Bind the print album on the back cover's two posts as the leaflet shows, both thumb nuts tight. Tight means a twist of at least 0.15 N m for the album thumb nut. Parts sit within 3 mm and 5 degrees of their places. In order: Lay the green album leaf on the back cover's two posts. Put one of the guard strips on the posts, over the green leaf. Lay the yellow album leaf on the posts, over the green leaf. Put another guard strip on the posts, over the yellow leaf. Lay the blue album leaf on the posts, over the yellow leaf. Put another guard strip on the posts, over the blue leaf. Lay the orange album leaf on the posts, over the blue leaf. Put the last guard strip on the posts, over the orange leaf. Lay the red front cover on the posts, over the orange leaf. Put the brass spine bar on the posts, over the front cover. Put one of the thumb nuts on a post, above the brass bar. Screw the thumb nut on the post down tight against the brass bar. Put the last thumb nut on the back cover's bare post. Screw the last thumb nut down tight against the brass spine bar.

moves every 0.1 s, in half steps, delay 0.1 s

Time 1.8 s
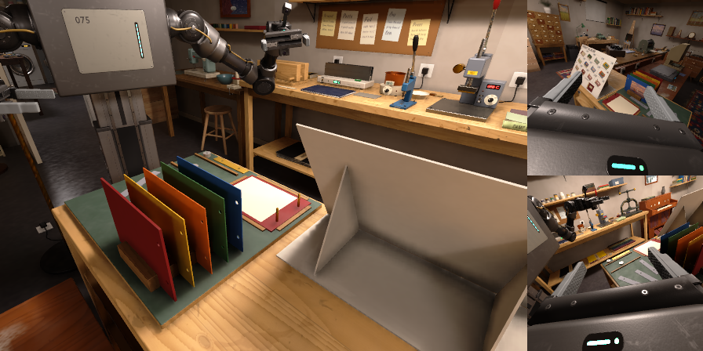C529 R376541409594507534534502406110e257557413 L516516467503507400401511498110e499559572

hold
R500494500 L500494500
R500480500e500482500 L500480500e500482500
R500464500e500464500 L500462500e500464500
R500450500e500450500 L500450500e502450500
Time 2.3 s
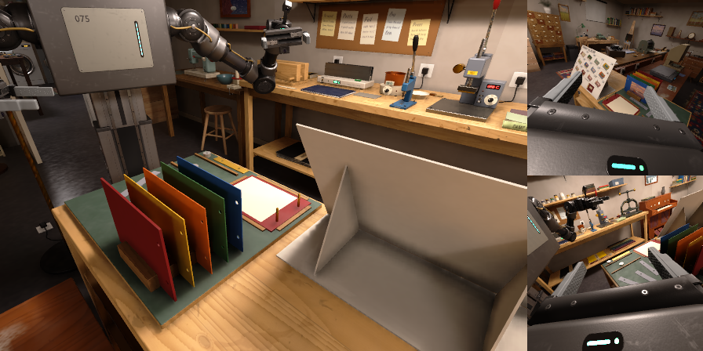C529 R376539409594507534534502406110e257556413 L516513467503507400401511498110e499557572

R500446502e500450496 L498446500e504446500
R500446500e500450496 L500446500e504448500
R500456500e500454502 L500456500e498456500
R500472500e500464506 L500472500e492470499
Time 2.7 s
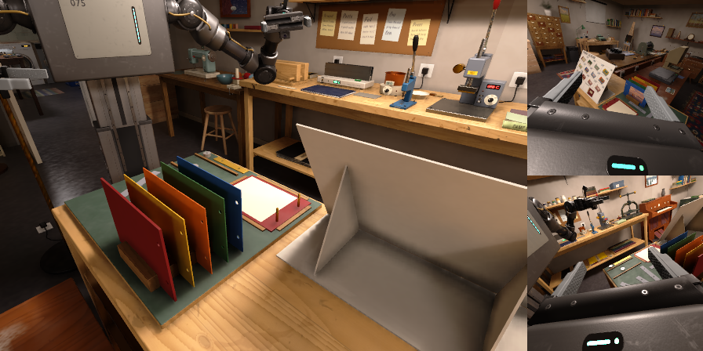C529 R376528409594507534534502406110e257546412 L516503467503507400401511498110e500547572

hold
R500498500
hold
hold
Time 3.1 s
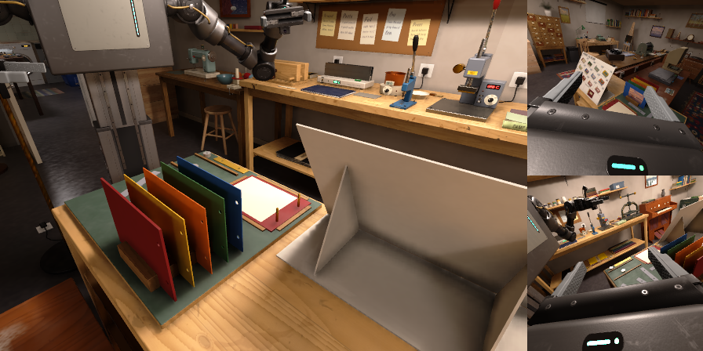C529 R376526409594507534534502406110e257542413 L516501467503507400401511498110e499544572

hold
R498500496498498504500 L493504489500502500500
R495504492495494508495 L486510477500504500490
R493508481493490514500 L475518456502506498500
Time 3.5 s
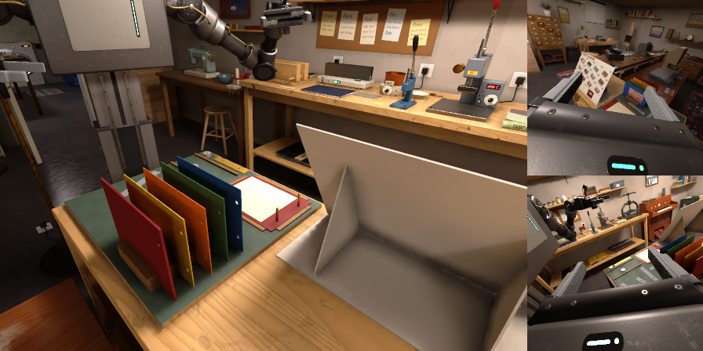C529 R376526409593509535535501406110e257541413 L515501466502507400401511499110e499544571

R494510473491486517494 L467528435502510498479
R491512463486482523500 L456534417502512498500
R487516459486480527495 L451540406502514498488
R483516455486478531500 L445542402502516496500
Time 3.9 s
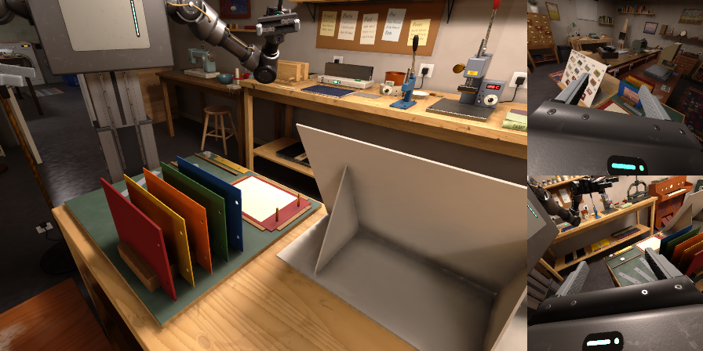C529 R375528403587523543545500410095e259532403 L508507452495508400401512506082e502545564

R481516455486478531494 L443544400502516496490e507532404
R479516450486480533500 L443544400502516496500e499534398
R477516450488482533492e553450438 L445544400504516498489e493534395
R472514446490482533500e550436439 L445544400504516498500
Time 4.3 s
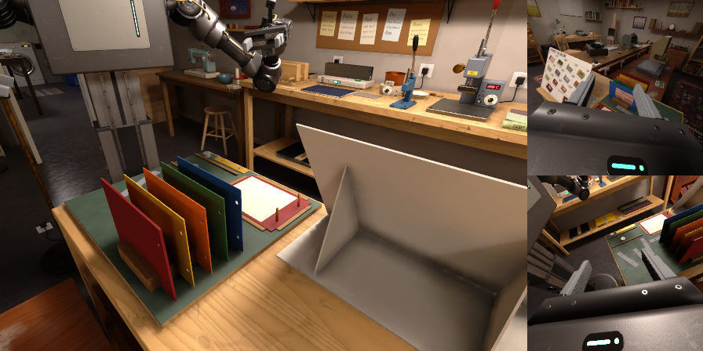C529 R371532394573545552557503418083e266521389 L497515433485510402402514517061e503551547

R464512441489486535488e544430449 L445544402502516498490
R456510439492494533500e527422462 L445542402502516496500
R450508438494502532489e506410478 L447542404502514496489
R442508440496514526500e482422497 L445542404504514496500
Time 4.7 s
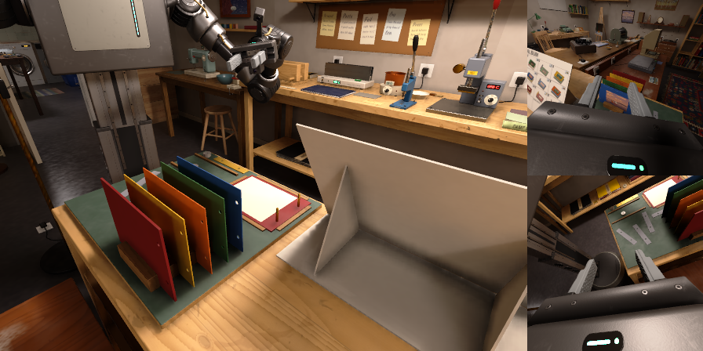C529 R364534383557562554561512422062e274508379 L486524413474512404405515527040e500556527

R438506441496524522493e467442514 L443544404504514498490
R439504452499530514500e452458533 L443542402502516498500
R445502458498536506494e435466545 L443544402502516496489
R450498466496538498500 L450538410502514496500
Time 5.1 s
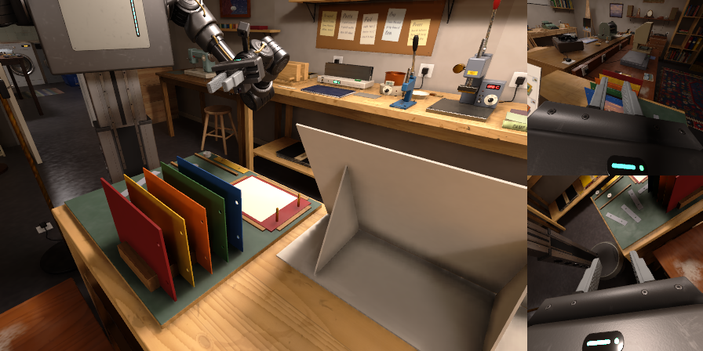C529 R353535373555570546548518414051e268496381 L476531396466515407408516536026e494559509

R454498475494540496496 L457534423502512498500
R457496481494540494500 L468526444502508498500
R459494483492538493495 L479518462502504500500
R461494483491538491500 L491508481502502500500
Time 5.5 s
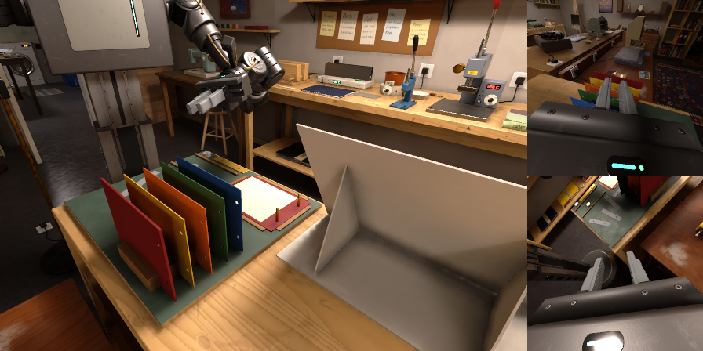C529 R343535366568569525521514403036e254491394 L467538380458517411412518544015e489557495

R463494483491538489496
R463494485491538489500
R461494485491538489496 L500500502
R461494485489538489500e462482578
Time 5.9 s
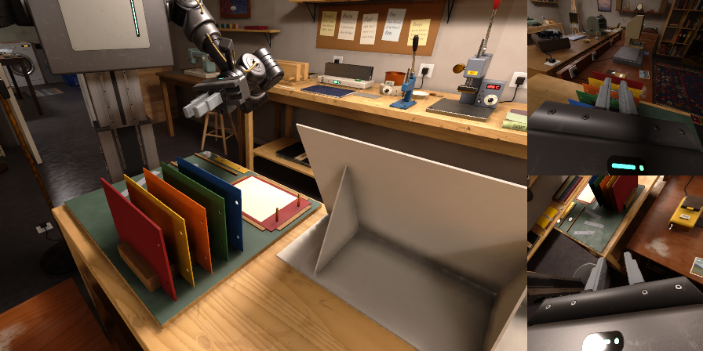C529 R335534363575566502496507400028e242486409 L466539378458517411412517545015e488557493

R461494485489538489496e462486578
R465492487489534491500
R469494490490528493500
R479494490492522493500
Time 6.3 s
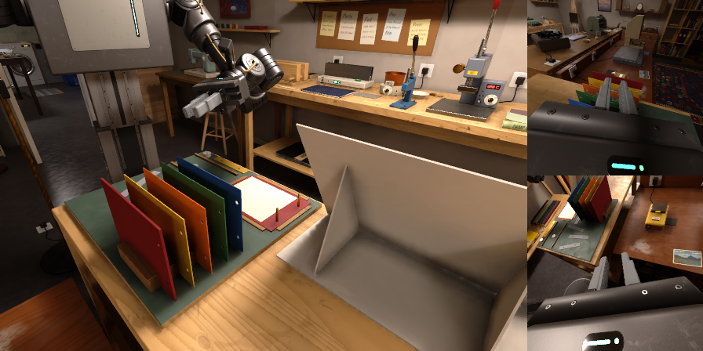C529 R328533360577560478472501404024e235482424 L466539378458517411412517545015e488557493

R484496493494514496500
R492500497498508498500
hold
R500500500
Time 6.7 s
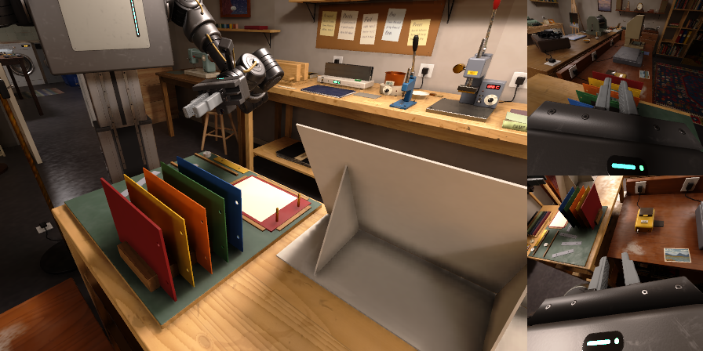C529 R325532359576557470464499407024e233481430 L466539378458517411412517545015e488557493

hold
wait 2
B500500501
B500500504
B500500510
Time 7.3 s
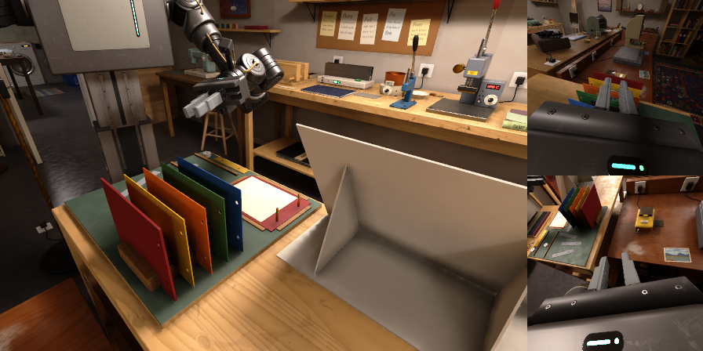C529 R325532359576557470464499407024e233481430 L467539378458517411412517545015e488557493

B500500517
B500500522
R504500500 L504500502 B500500527
B500500533
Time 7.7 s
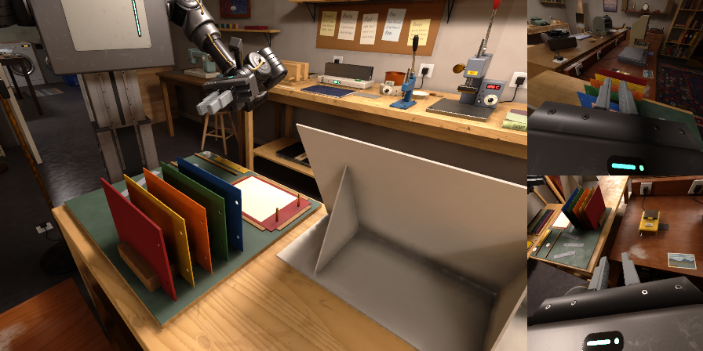C529 R333532357578557474469499405024e237481424 L473539384462517409410517540015e489557498

B500500539
B500500543
B500500547
B500500552
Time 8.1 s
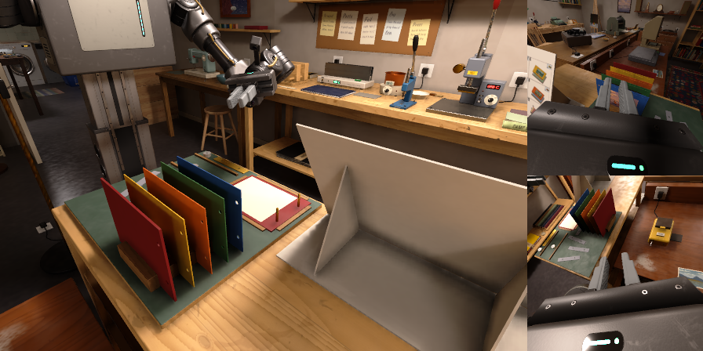C529 R349532354580557482478499402024e247481410 L486539395472517406406517531015e489557512

R502500500 L502500502 B500500557
B500500562
B500500566
R502498502 B500500569
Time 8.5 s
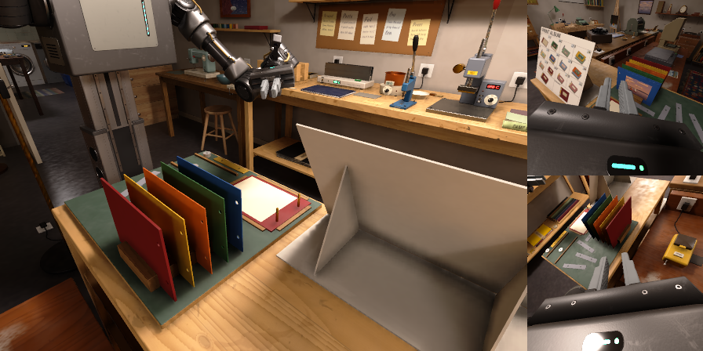C529 R379533354582557498498499400024e266481391 L505539420490517402402517513015e487557533

B500500572
B500500575
B500500578
L500500502 B500500581
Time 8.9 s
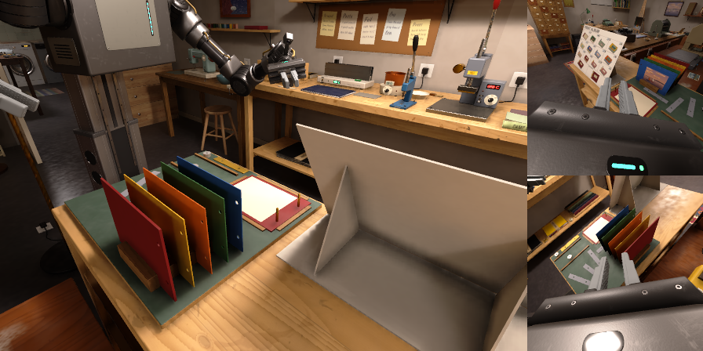C529 R408532359581557513516499401024e293481372 L520539447509517402402517494015e479557557

B500500582
B500500583
B500500586
R500500502 B500500586
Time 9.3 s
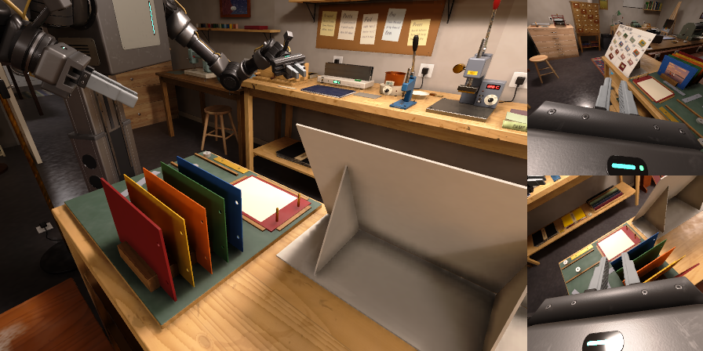C529 R448532376574557535543499410024e329481358 L531539492536517408407517467015e464557583

B500500587
B500500588
B500500588
B500500586
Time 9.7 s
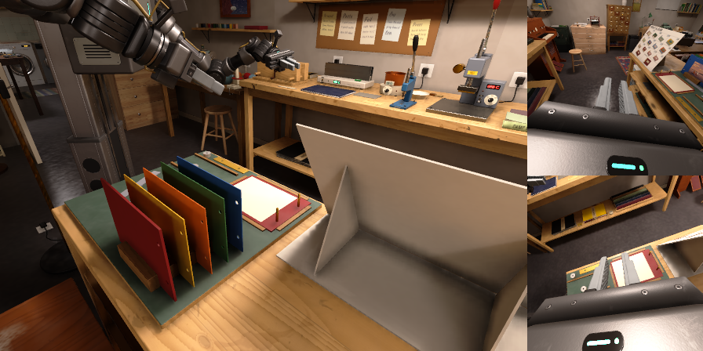C529 R480533401562557553565499424024e370481353 L530539535558517421419517444015e442557606

B500500585
B500500584
B500500583
B500500582
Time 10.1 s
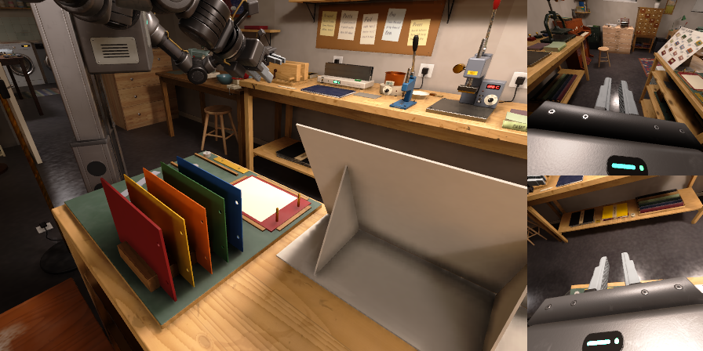C529 R504532433547557567582499443024e409481358 L518539575576517438435517425015e415557621

B500500578
B500500576
B500500573
B500500569
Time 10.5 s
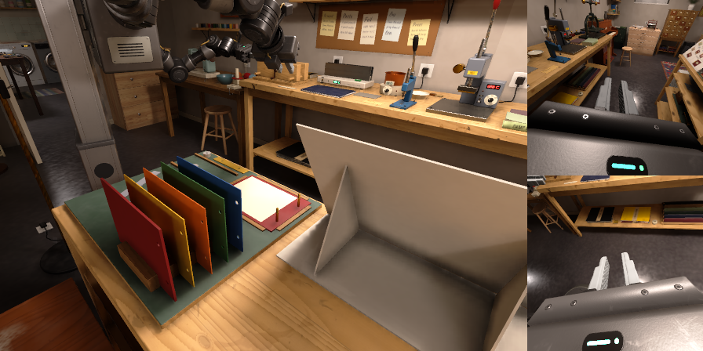C529 R518532467530557576593499463024e443481372 L499539608589517457455517413015e387557629

B500500564
B500500561
R500500498 B500500557
B500500553
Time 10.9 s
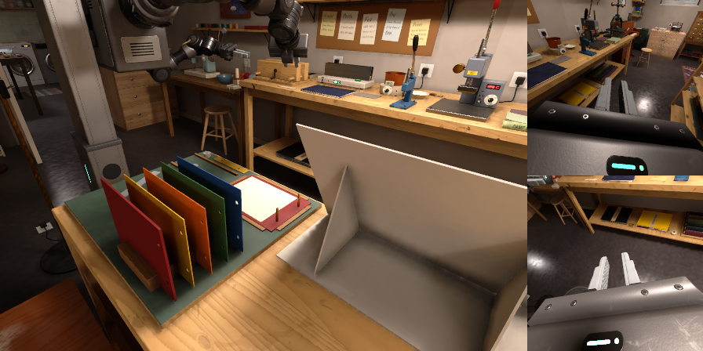C529 R523532496515557580598499482024e469481390 L478539631595517475472517406015e363557631

L502498498 B500500548
R498498498 B500500543
B500500538
B500500533
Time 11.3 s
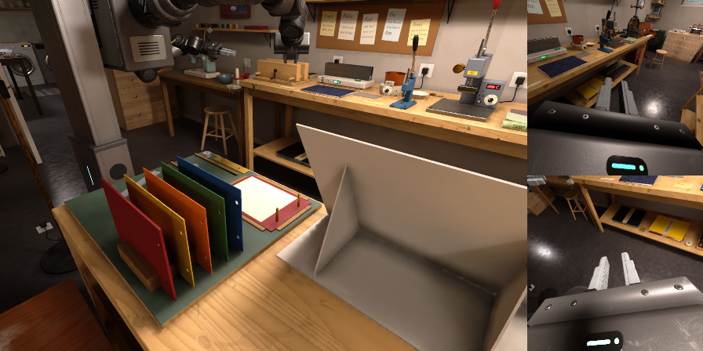C529 R523532517504557582600499495024e485481406 L460539645598517488485517403015e346557629

R500500498 B500500527
B500500522
L500500498 B500500516
R500500498 L502500498 B500500510
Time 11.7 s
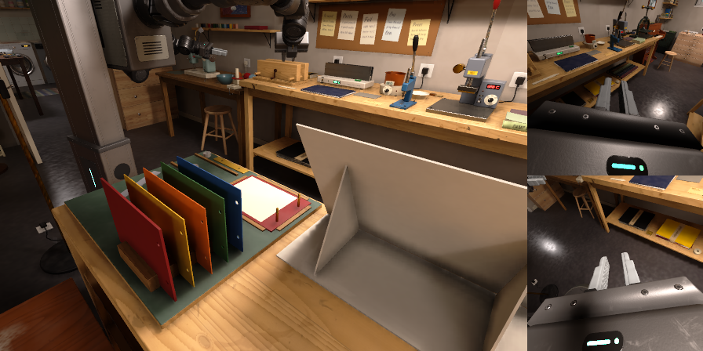C529 R522532528498557582600499503024e493481416 L450539651598517495492517402015e336557626

hold
B502500499
B507500492
B513500485
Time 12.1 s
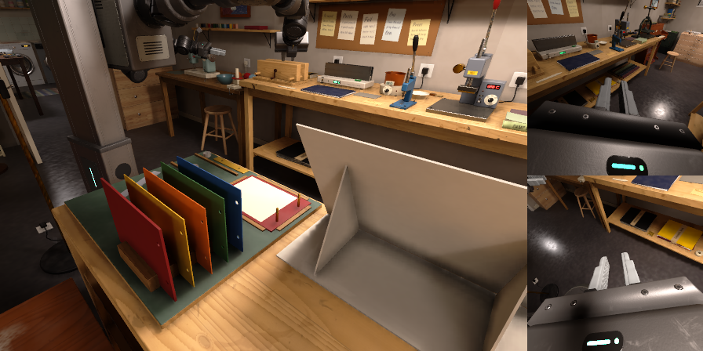C529 R522532531497557582600499504024e495481418 L448539652598517497494517402015e334557626

B520500477
R504502502 L504504502500500500500 B525499471
B531499464
L504500498 B536499460
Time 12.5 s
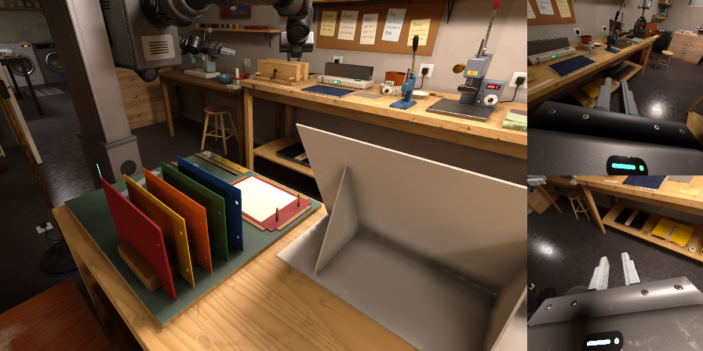C529 R528532527503557582600499497024e493481417 L464539654598517490487517402015e346557634

B542498455
B547498447
R504502500 B551497443
L504502500 B555497439
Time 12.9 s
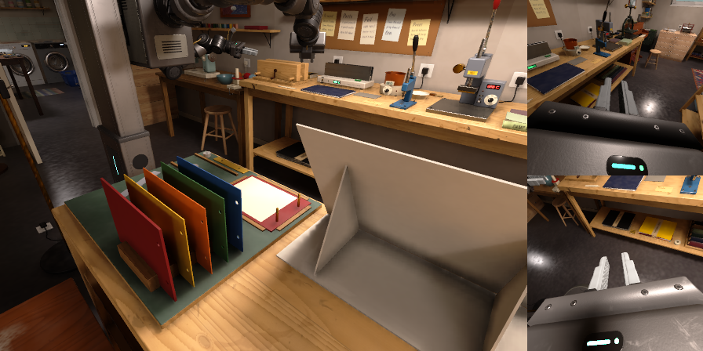C529 R539532519513557581599499484024e489481415 L490539653596517478475517405015e373557650

B559496434
B563496431
B566495427
R502502500 B568495425
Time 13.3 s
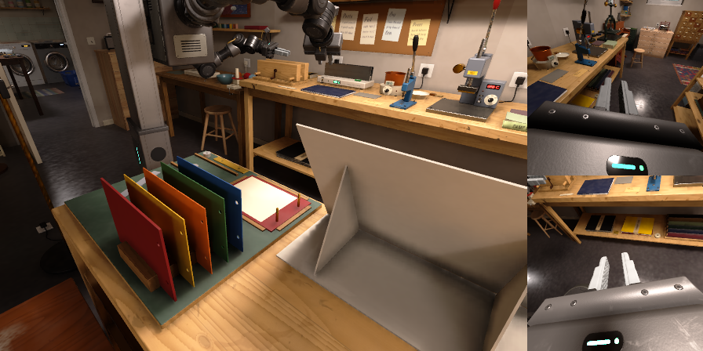C529 R555532503531557576593499463024e484481413 L537539645589517457454517413015e417557666

B571495422
B573494420
B574494417
L502500496 B574494418
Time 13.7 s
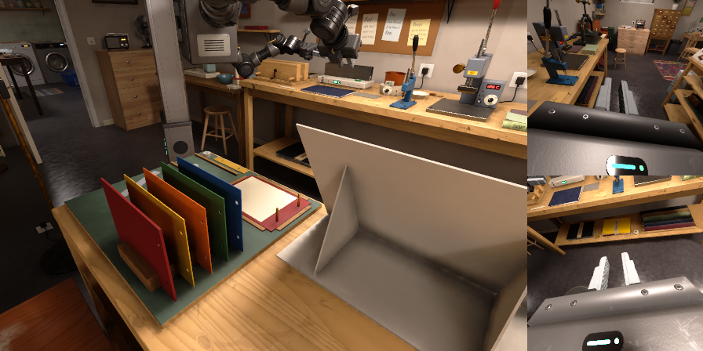C529 R567532483548558566581499442024e477481412 L584539624576517437435517426015e471557674

B575494418
B574494418
B574494419
B571494422
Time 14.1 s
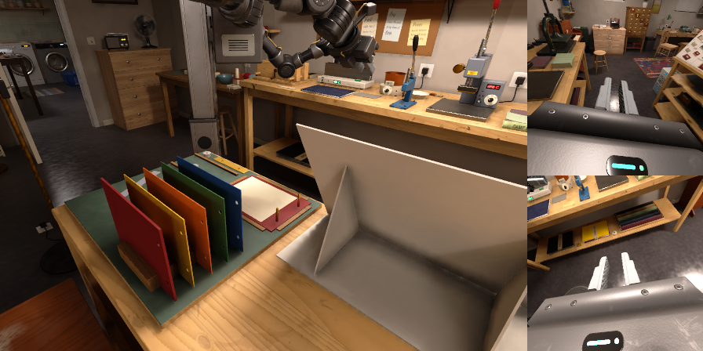C529 R574532462561557554566499425024e469481412 L622539596560517422420517443015e530557667

B570494422
B568494425
B565495430
B562495434
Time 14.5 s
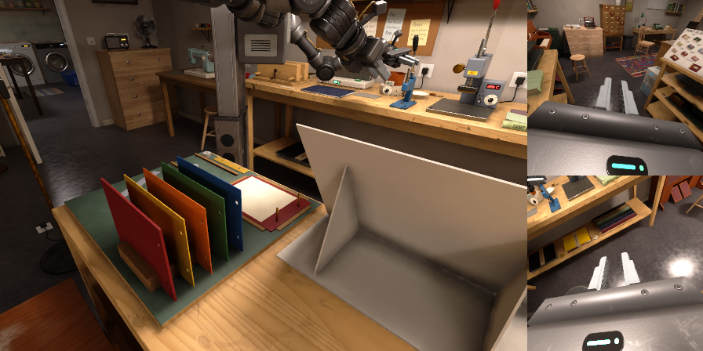C529 R576532435574558536544499410024e463481415 L658539551537517409408517466015e582557648

B559496437
B555496441
L498498502 B550497446
B545497452
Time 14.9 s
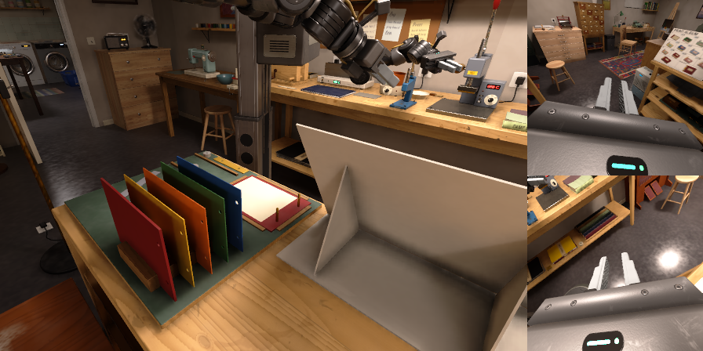C529 R573532415579558521526499403024e458481418 L676539513518517403403517484015e622557622

R498498502 L496498504 B541497458
B536498464
B530498472
L500498504 B524499478
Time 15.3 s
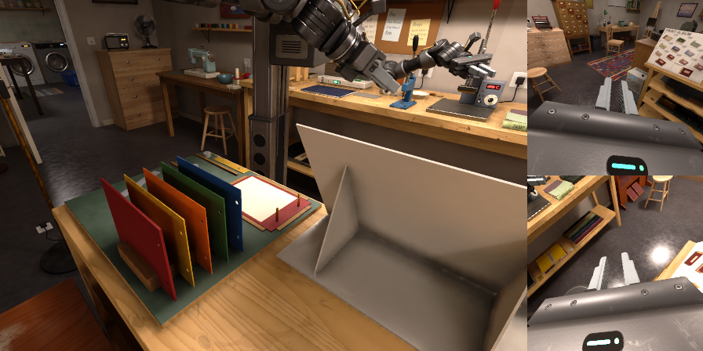C529 R569532402581557510513500401024e454481421 L684540486505517402401517498015e646557600

B518499485
R500498504 B512499491
B507499494
L500498504 B502499495
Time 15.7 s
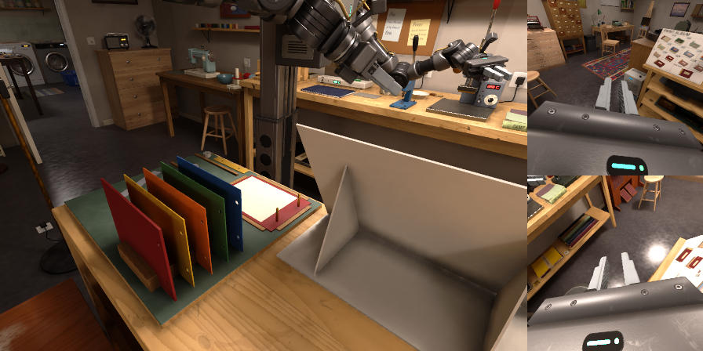C529 R568532397582557506508499400024e454481421 L687539476501517402401517502015e656557589

B500499489
L498498502 B499499477
R496500500 L496498498 B499499464
R494500498 L496500496 B500499454
